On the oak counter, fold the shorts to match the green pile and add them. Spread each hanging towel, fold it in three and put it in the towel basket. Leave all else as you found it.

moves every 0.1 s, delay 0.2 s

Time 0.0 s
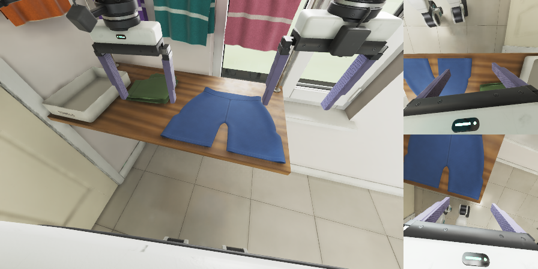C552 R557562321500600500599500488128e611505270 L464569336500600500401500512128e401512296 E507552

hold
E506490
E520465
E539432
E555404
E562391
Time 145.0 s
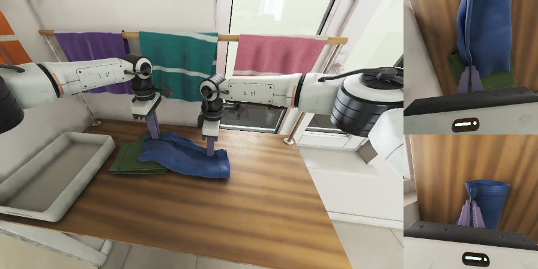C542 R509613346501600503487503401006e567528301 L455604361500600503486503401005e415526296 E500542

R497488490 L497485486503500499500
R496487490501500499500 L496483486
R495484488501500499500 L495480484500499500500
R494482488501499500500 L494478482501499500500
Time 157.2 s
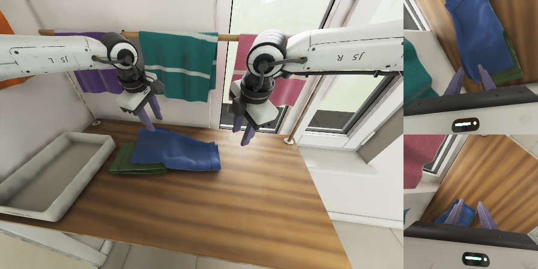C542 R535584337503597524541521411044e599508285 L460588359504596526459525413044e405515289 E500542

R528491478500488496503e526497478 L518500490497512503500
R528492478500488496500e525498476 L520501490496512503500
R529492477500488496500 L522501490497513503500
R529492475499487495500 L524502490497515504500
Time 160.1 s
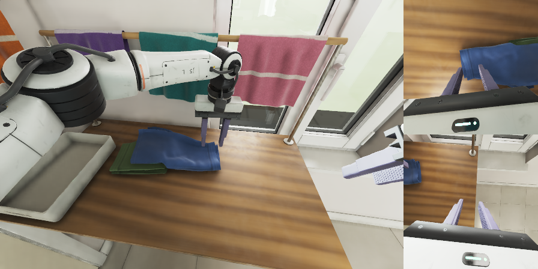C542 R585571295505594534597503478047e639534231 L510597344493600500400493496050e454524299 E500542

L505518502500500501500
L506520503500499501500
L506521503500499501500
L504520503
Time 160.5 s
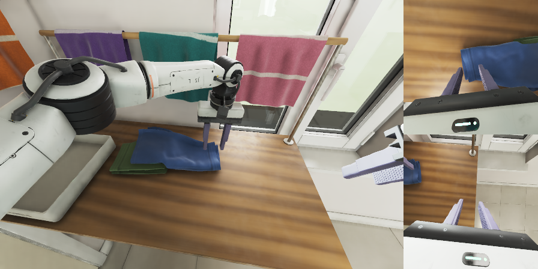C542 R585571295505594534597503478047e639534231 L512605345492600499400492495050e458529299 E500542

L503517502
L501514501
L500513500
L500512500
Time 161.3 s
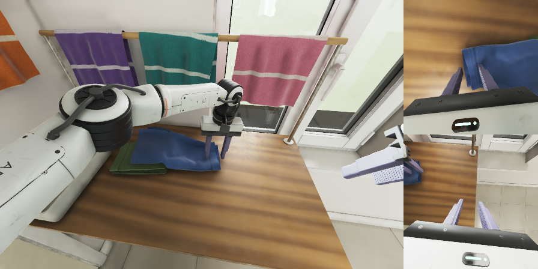C542 R585571295505594534597503478047e639534231 L513617345491600500400491495049e462537299 E500542

L500502500
hold
hold
L500502500500500500494
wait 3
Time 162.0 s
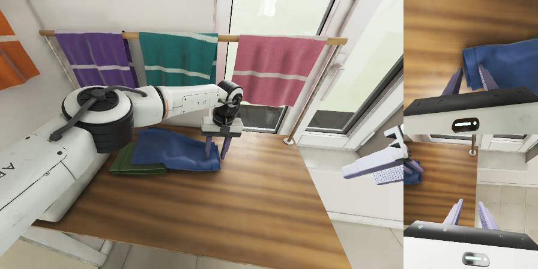C542 R585572295505594534597503478047e639534231 L513617346491600500401491495049e462537299 E500542

L501502500500500499497
hold
L501502500500500500496
L500502499
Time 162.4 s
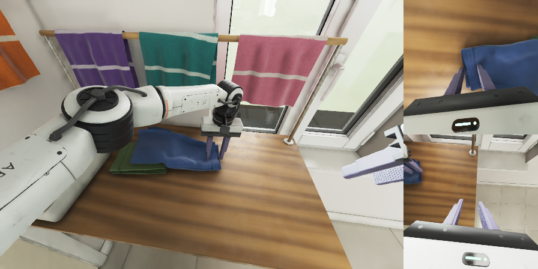C542 R585571295505594534597503478047e639534231 L513617346491600500401491494038e462537299 E500542

R500500500 L499502499500500500494
L498502500500500501500
L499502500499500501494
L498502499
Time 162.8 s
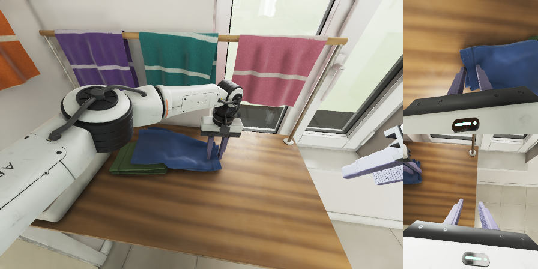C542 R585571295505594534597503478047e639534231 L513617346490599500401490494033e463537299 E500542

L498503499500500500495
L498502499500500501500
L499502499500500501494
L498502500
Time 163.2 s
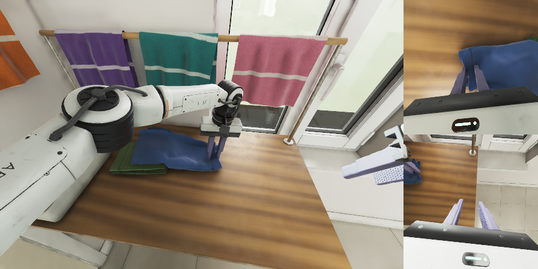C542 R585571295505594534597503478047e639534231 L512617346488599500401488494023e463537299 E500542

L498502500499500500494
L498502499499500501500
L498503499500500501492
L497503500500500501492
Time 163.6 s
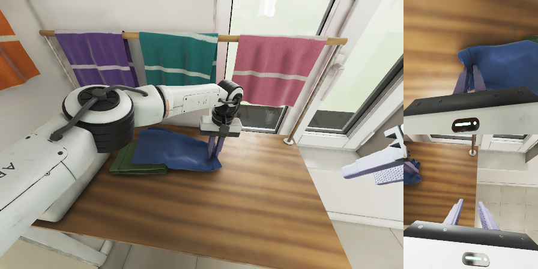C542 R585571295505594534597503478047e639534231 L511617346487599499401487494015e463537298 E500542

L496504500500500501495
L496504500500500501495
L496504500500500501495
hold
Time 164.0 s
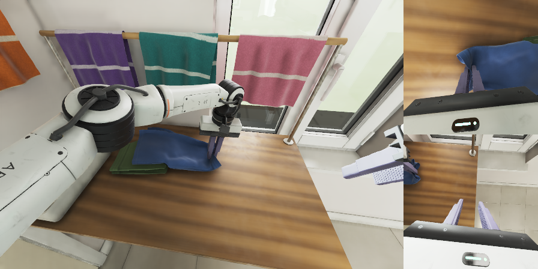C542 R585571295505594534597503478047e639534231 L510616345486599500401486495009e463536299 E500542

hold
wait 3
L498500500
L497495500
L495488500
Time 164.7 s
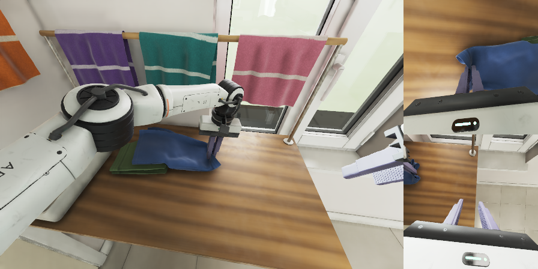C542 R585571295505594534597503478047e639534231 L509616345485599500401485495007e462536299 E500542

L495481499499500499500
L494474499500500498500
L492472499500500497500
L491472500
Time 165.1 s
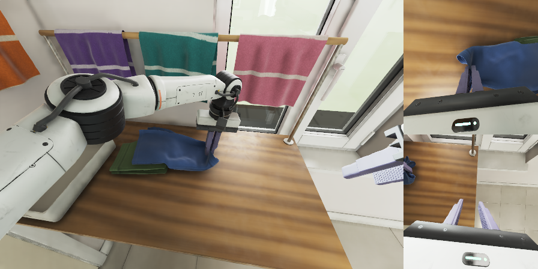C542 R585571295505594534597503478047e639534231 L507608345486599500401486495007e457531299 E500542

L490474499500500498500
L488476499500500497500
L484477499500500497500e478483499
L480477499499501496500
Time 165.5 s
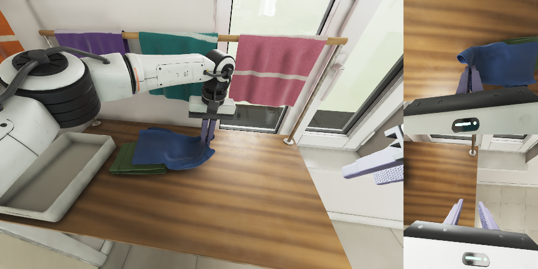C542 R585571295505594534597503478047e639534231 L502596345491600500401491495007e449523300 E500542

L477478499499501495500
L474481500500501495500
L474483499500501495500
L473487499499500495500
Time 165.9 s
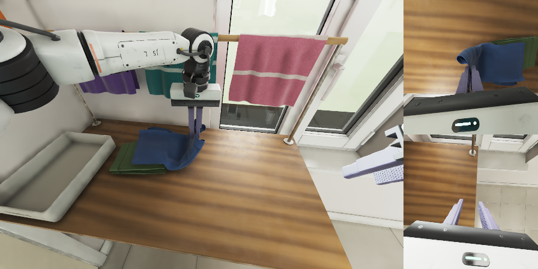C542 R585571295505594534597503478047e639534231 L491585344499600501400499496007e434517298 E500542

L472489500500500494500
L470490500500500493500
L469492499500500493500
L469494499500500492500
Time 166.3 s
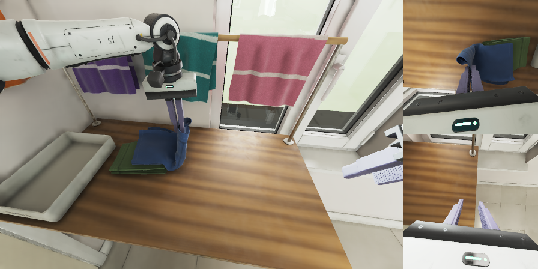C542 R585571295505594534597503478047e639534231 L480581344507600501400507497007e418516294 E500542

L469497500500500492500
L469501500500500492500e467507484
L469505500500500491500e468509483
L468509500500501491500
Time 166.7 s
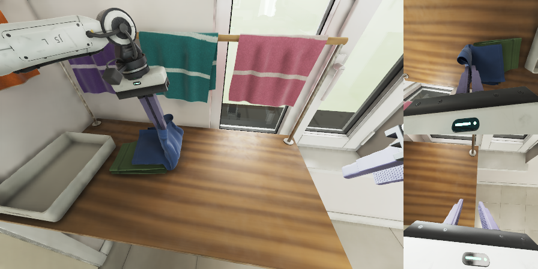C542 R585571295505594534597503478047e639534231 L466579344520598502402520497007e402519288 E500542

L468512499500501490500
L470514499500501491500
L474514500500501492500
L478513500500501493500
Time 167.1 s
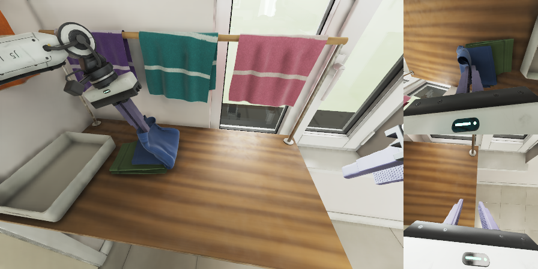C542 R585571295505594534597503478047e639534231 L452584344534594502406534498007e388526280 E500542

L480513500500500494500
L481513499500500495500
L483513499500501495500
L485513499500501495500
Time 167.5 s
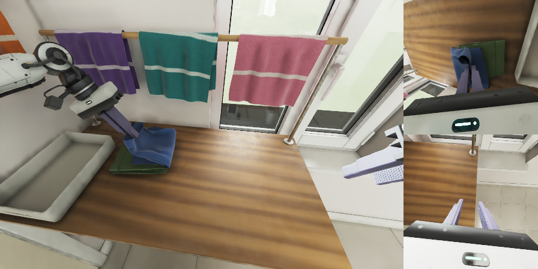C542 R585571295505594534597503478047e639534231 L441591344544590501410544499007e382532274 E500542

L486513499500500496500
L488512499500500497500
L490511500500500497500
L492511500500500497500
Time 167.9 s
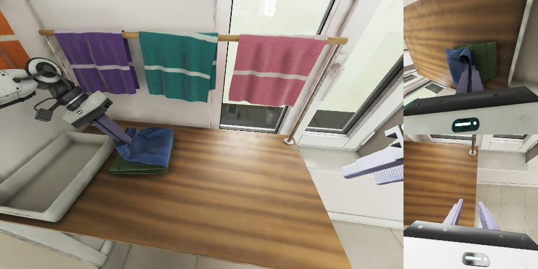C542 R585571295505594534597503478047e639534231 L436596343549587501413549500007e379536271 E500542

L493511499
L494511499500500499500
L495511500500500498500
L496509500
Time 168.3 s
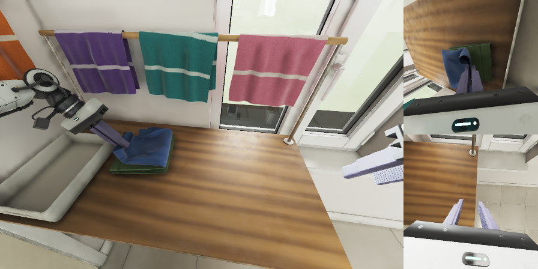C542 R585571295505594534597503478047e639534231 L433601343551586501414551500007e378539270 E500542

L497505500499500499500
L499502500
hold
hold
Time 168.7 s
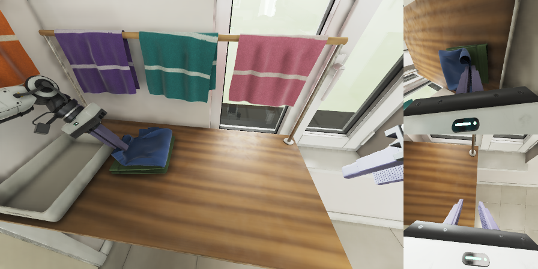C542 R585571295505594534597503478047e639534231 L432604343553585500415553499007e378540270 E500542

L498500500500500501500
L496501500
L495501500500500502500
L494501500500500503503
L495501501500501504500e501494502
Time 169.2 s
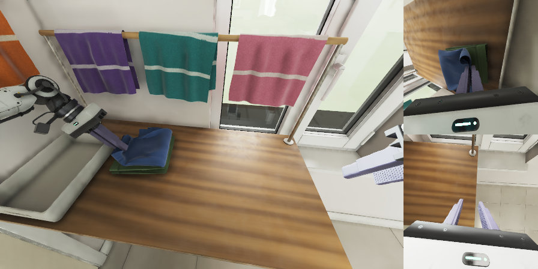C542 R585571295505594534597503478047e639534231 L431604343552585500415552499007e378540270 E500542

L495501501500501505512
L495499501500500506500
L495500500500500506509
L496499500500500506500
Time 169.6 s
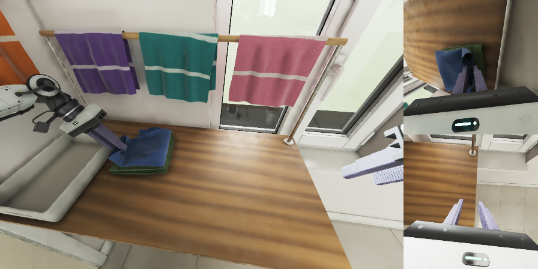C542 R585572295505594534597503478047e639534231 L428605343546589500411546500019e379538271 E500542

L495500500500500506500
L494500500500500506500
L494499500500500506500
L493499500500500505500
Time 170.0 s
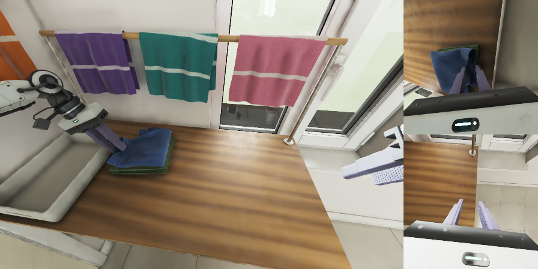C542 R585572295505594534597503478047e639534231 L426605343538593500407538500028e380537271 E500542

L492499500500500505500
L492499501500500504500
L492499501500500504500
L492498500500500504500
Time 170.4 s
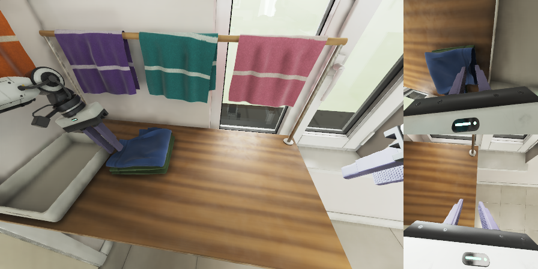C542 R585572295505594534597503478047e639534231 L423604343530595500405530500028e380535272 E500542

L494497500500500504500
L495494499500500504500
L496490499500500504500
L495485499500500503500
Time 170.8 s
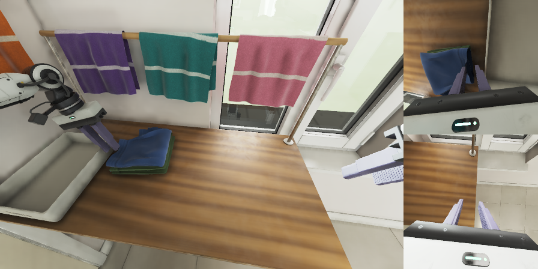C542 R585572295505594534597503478047e639534231 L420603343524597500403524500028e380534272 E500542

L496482498500500503503
L497480498500500503500
L499480497500500503505
L503481496501500503500
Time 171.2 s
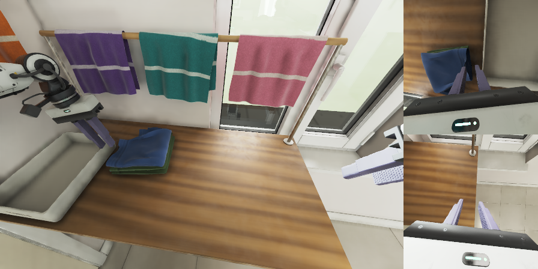C542 R585572295505594534597503478047e639534231 L418596343519598500402519500028e380531271 E500542

L509481494502500503500e500488497
L517480491503500504500
L523480489504499504504
L528480488505499504500
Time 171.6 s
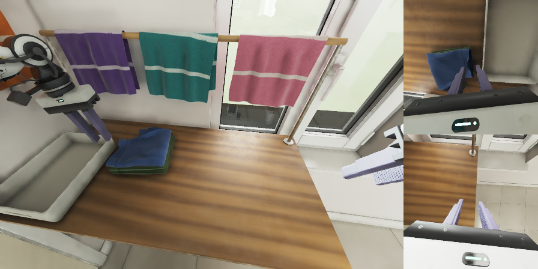C542 R585571295505594534597503478047e639534231 L422585340513599504401513500033e380525270 E500542

L532480487505500504503
L534480486506500503500
L534482486506500503500
L530485488505500503500
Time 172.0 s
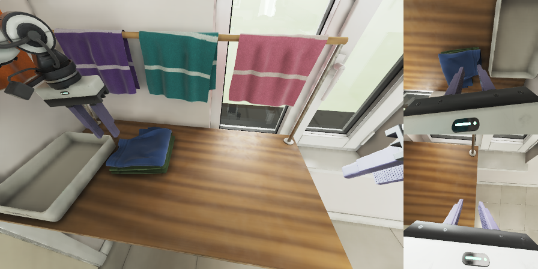C542 R585571295505594534597503478047e639534231 L435576334507599513400507500040e381521270 E500542

L526488490504500502504
L519491493503500501500e507489503
L512494496502500500500
L506498497501500500500
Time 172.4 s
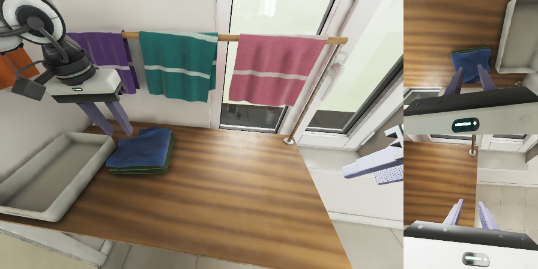C542 R585571295505594534597503478047e639534231 L446571330503598519400503500044e385516272 E500542

L502499499
hold
hold
B500500499
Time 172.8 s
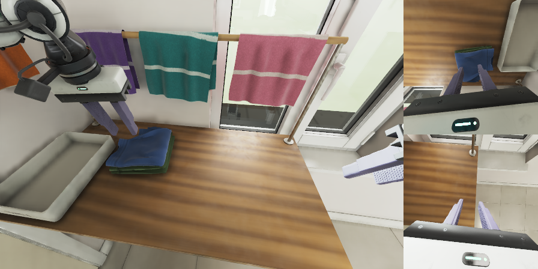C542 R585571295505594534597503478047e639534231 L448570329503598521400503500044e385515272 E500542

B499500490
B498500474
L501500500 B497500457
R501500499 B496500445
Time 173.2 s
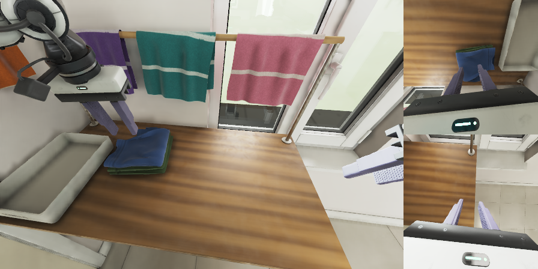C542 R585571295505594534597503478047e639534231 L448570329503598521400503500044e386515272 E500542

L501500501 B496500441
B496500444
B496500454
B497500470
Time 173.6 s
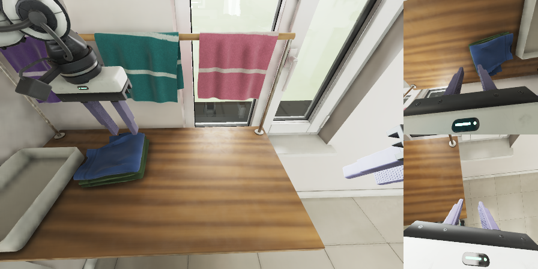C542 R585571295505594534597503478047e639534230 L449570329503598521400503500044e386515273 E500542

L499500499 B499500488
R499500501
hold
hold
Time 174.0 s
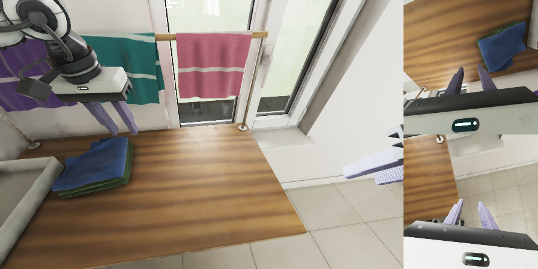C542 R585571295505594534597503478047e639534231 L449570329503598521400503500044e386515273 E500542

hold
hold
R499500502 L501500501501500500500
R497500505501499501500 L502500503502500499500
R495500510503498503500 L504500505503501498500
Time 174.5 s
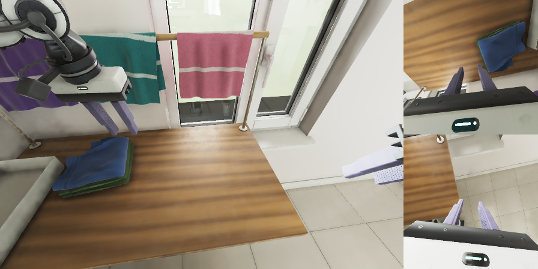C542 R585571295505594534597503478047e639533231 L449570329503598521400503500044e386515273 E500542

R493500514504498504500 L505500506504502497500
R491499518505497504500 L507500508506502496500
R489499522506497505500 L508500511508502495500
R487499525508496507500 L510500513509502495500
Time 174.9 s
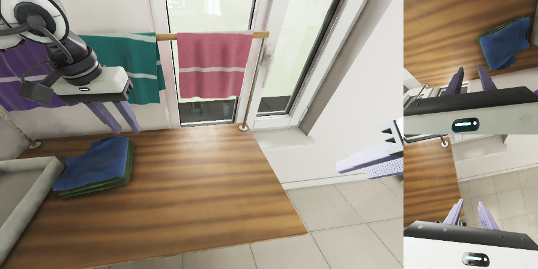C542 R582571301499592539598509482047e639533232 L451570332508596528400507503044e384516272 E500542

R485499528509495508500 L511500513509502494500
R484499531509495508500 L512499515511503493500
R483498533510495508500 L513499516512503492500
R482497535511494509500 L514499516512503492500
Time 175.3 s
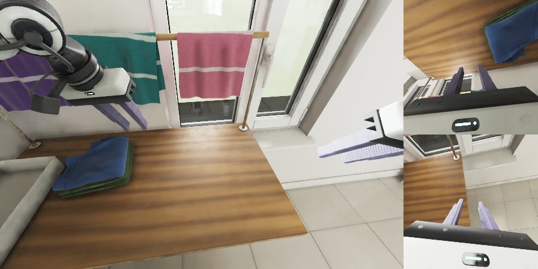C542 R576571312487587548597520489047e638534233 L455570337516591539401514507044e382519270 E500542

R481497536511494510500 L514498517513504492500
R480498537511494511500 L514498518514504492500
R480497537512493511500 L515498518514504491500
R480496537513493510500 L515498517514503491500
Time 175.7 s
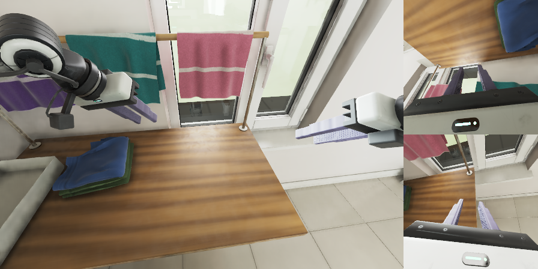C542 R568570328471576558594535501047e638533236 L461569345529579555404524516044e379524268 E500542

R480496537512494510497e497495514 L515497517514503491500
R480497537512494511497e496492516 L514497517514504491500
R481496536512494511497e495495519 L513498516514504492500
R482496533511494510500 L513497515513503492500
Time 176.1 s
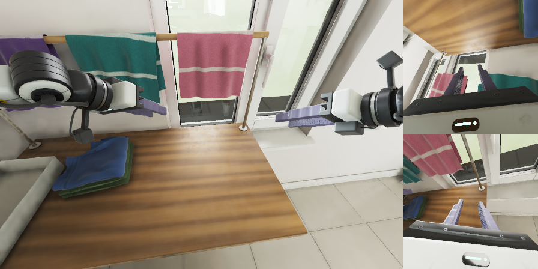C542 R558568346452556567585549520045e637531242 L469568354543558569410532529044e377530267 E500542

R483496531510494509500 L513497514512503492500
R484496530510495508500 L512498513511503493500
R486497528509496508500 L510497512510503494500
R490498521506497506500 L508498508508502495500
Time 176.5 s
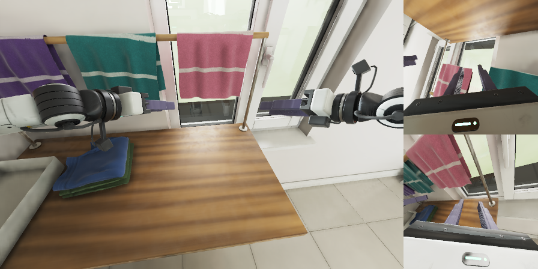C542 R551567359440541569576555534044e634532252 L474567359551542575415536538044e377538268 E500542

R493498514504498504500e497520511 L506499505506501497500
R492497510504498503500e496529508 L504498505505501497500e502507501
R494499510504498503500e495536506 L503498506504501497500e502508502
R496500510503499503500e494539504 L504499505504501498500
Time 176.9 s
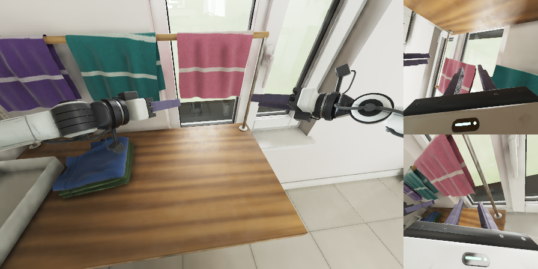C542 R546566367434529569570558542044e631541258 L477566363556530578418536545044e378543269 E500542

R495499510503499503500e489544506 L504499504504501498500
R495498509503499503500e485546506 L503499503503501498500
R497499507502499502500e484543504 L502500503502500498500e502511500
R501500505502500502500e486533502 L502499502502500499500e502511500
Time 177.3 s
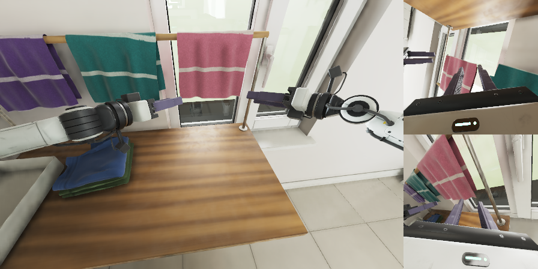C542 R543566372431523569566559547044e627560261 L479566365558523578420537548044e378547269 E500542

Re492517500
R501499501 L500500500
hold
hold
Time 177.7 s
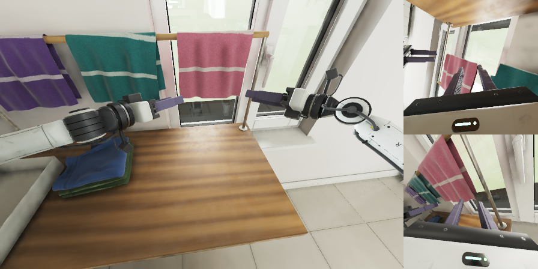C542 R543566373430520569565559548044e623569261 L479566366558521578421537549044e379550269 E500542

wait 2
R499499500
hold
R499499500
hold
